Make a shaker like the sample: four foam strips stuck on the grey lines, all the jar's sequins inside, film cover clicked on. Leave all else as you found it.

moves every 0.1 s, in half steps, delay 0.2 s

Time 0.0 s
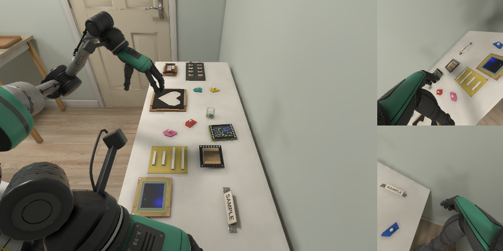C543 R494593270500600500598500480096t515488623i521606624m504606625r487607622l472604602e421578213 L463594395500600499402500519096t515512623i521394624m504394625r487393622l472396602e381602421

hold
B495500500
B482500500
B466500500
L487494502 B455500500
R485488503 B454500500
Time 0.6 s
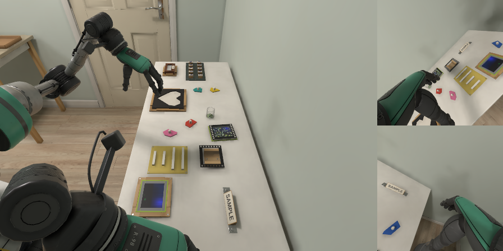C543 R491594271499600500598501480096t515488623i521606624m504606625r487607622l472604602e419578213 L460595395499600500402499519096t515512623i521394624m504394625r487393622l472396602e378602421

B463500500
B479500500
hold
hold
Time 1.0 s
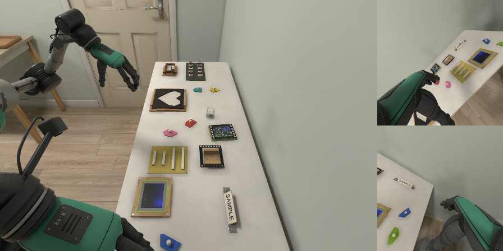C543 R470591275501600500598499480096t515488623i521606624m504606625r487607622l472604602e401578217 L439594400501600499402501519096t515512623i521394624m504394625r487393622l472396602e360602425

hold
hold
hold
hold
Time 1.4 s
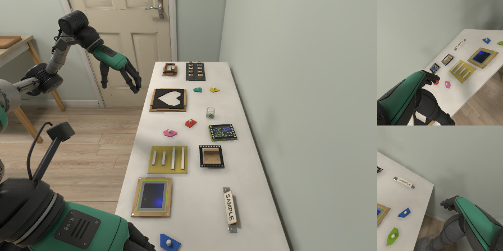C543 R473593274499600500598501480096t515488623i521606624m504606625r487607622l472604602e400578217 L442595399499600499402499519096t515512623i521394624m504394625r487393622l472396602e359602425

hold
hold
hold
hold
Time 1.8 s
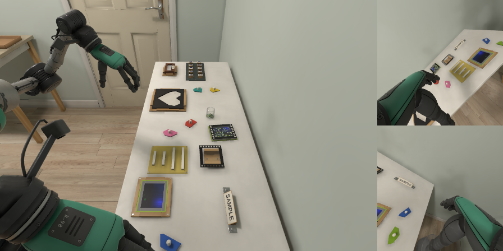C543 R472593274500600500598500480096t515488623i521606624m504606625r487607622l472604602e400578217 L441595399500600499402500519096t515512623i521394624m504394625r487393622l472396602e359602425

hold
R500496500 L500498500
R500496500e506508501 L500496500e509508500
Re511516501 Le518516501
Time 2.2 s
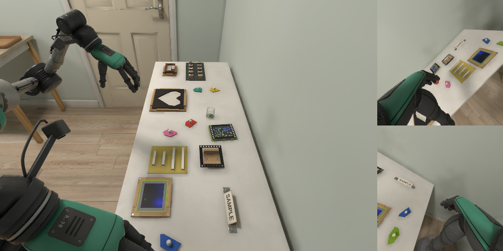C543 R472592274500600500598500480096t515488623i521606624m504606625r487607622l472604602e400578217 L441594399500600499402500519096t515512623i521394624m504394625r487393622l472396602e359602425

Re515522501 Le522522501
R500494500e514520503 L500496500e525522500
Re516522504 Le528522499
Re518524505 Le530522500
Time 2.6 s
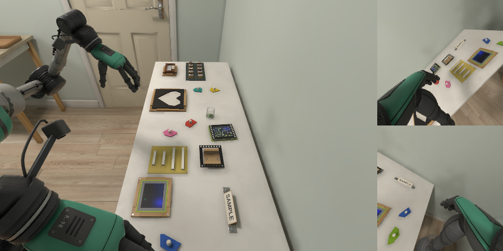C543 R472593274500600500598500480096t515488623i521606624m504606625r487607622l472604602e401580217 L441594399500600499402500519096t515512623i521394624m504394625r487393622l472396602e362604425

Re518526505 L498500499e530524500
R500500500e517522507 Le528522499
Re513518505 L500498500e523516499
R500500500 L497500501e519512499
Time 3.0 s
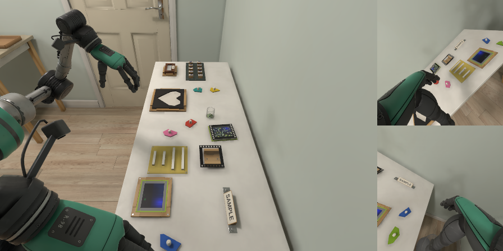C543 R472592274500600500598500480096t515488623i521606624m504606625r487607622l472604602e405586218 L441594399500600499402500519096t515512623i521394624m504394625r487393622l472396602e368609425

L500502500e512510500
L500500500
hold
hold
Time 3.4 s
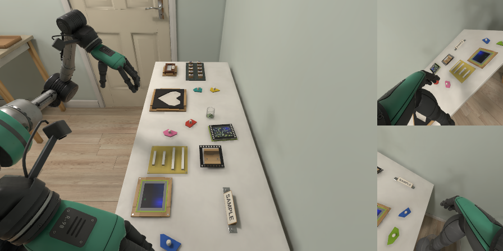C543 R472592274500600500598500480096t515488623i521606624m504606625r487607622l472604602e407589219 L441594399500600499402500519096t515512623i521394624m504394625r487393622l472396602e372612425

hold
hold
R500502500
Li499500500m500508500r500502501
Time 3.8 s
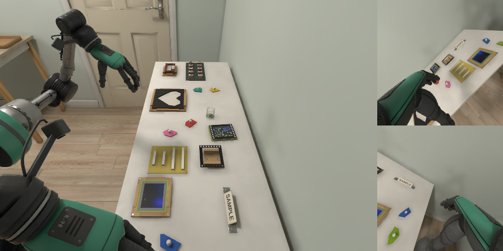C543 R472592274500600500598500480096t515488623i521606624m504606625r487607622l472604602e407589219 L441594399500600499402500519096t515512623i521394624m504394625r487393622l472396602e372612425

Li497500500m500530494r500525500l501510505
Li495500500m501553474r501555484l504540505
Li495500500m502551454r502559458l507562483
Lm502529458r502537446l506551456
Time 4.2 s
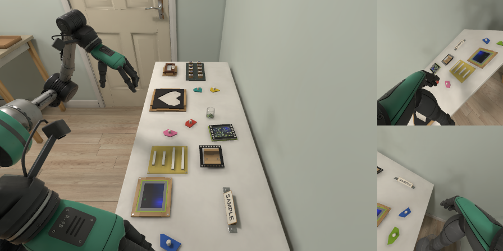C543 R472592274500600500598500480096t515488623i521606624m504606625r487607622l472604602e407589219 L441594399500600499402500519092t515512623i519394624m504416622r487410623l472402606e372612425

Lr501512463l503523457
Lm500501492r501501485l500502474
Lr500499497l500500494
Lm500500499r500500498l501500498
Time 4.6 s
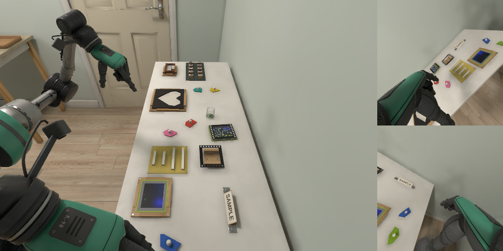C543 R472592274500600500598500480096t515488623i521606624m504606625r487607622l472604602e407589219 L441595399500600499402500519072t515512623i515395624m506456576r490460568l479462566e372612425

Lr500500499l501500498
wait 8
R493500487500502500500e491490484 L501494498t500495502i500511502
R486500472500504500500e482482467 L506488494t500489502i500517500
R474498447500506500500e467478443 L516480479500498500500t500489501i500516496
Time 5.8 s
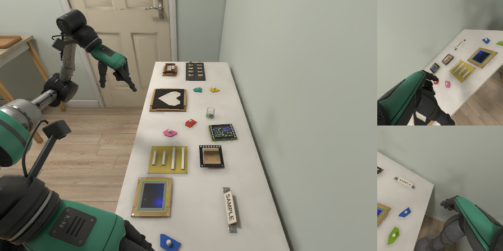C543 R472593274500600500598500480096t515488623i521606624m504606625r487607622l472604602e407589219 L441595399500600499402500519072t515512623i515395624m506456575r490460566l479461560e372612425

R466500429500508500500e458478431 L533476461500496500500t500489500i500512489
R463500418500510500500e451482427 L554480439500494500500t500491495i501511484
R463498422500510500500e450488434 L571490420500494500500t500490490i501510488
R471498441499508502500e458486452 L576504416501492498500t500488483i501510493
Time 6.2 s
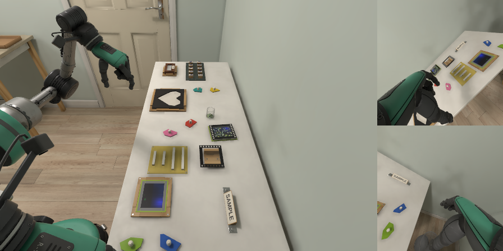C543 R467593265500600500597500476096t515488623i521606624m504606625r487607622l472604602e401585209 L445591395500600499402500518049t515500625i515415620m506456575r490460566l479461560e375607425

R481498460499506502500e473492471 L569518424501492498500t500490486i501509498
R492500482e485496485 L551540446500492500500t501489492i501510500
L533556465498494499500t501490497i500505500
L520570481499494497500t502489499i501504500
